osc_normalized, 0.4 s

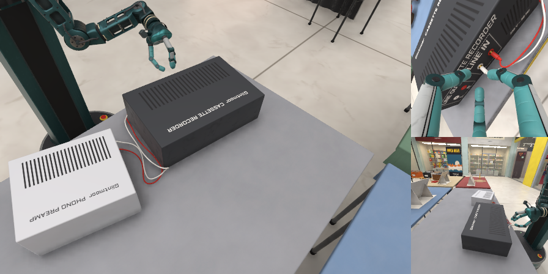R 486 235 915, 66 -29 -69, -69 12 -71, 34, tips 0 -26 152, 22 13 152, -22 12 152. Base. Camera 1076 -381 1563, -33 52 -79, 80 60 6

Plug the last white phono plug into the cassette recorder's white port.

[-0.215, 0.064, 0.447, 0.004, -0.002, -0.010, 0.38, 0.000, 0.000, 0.000, 0.000, 0.000, 0.000, 0.000, 0.000, 0.000, 0.000, 0.000, 0.000]
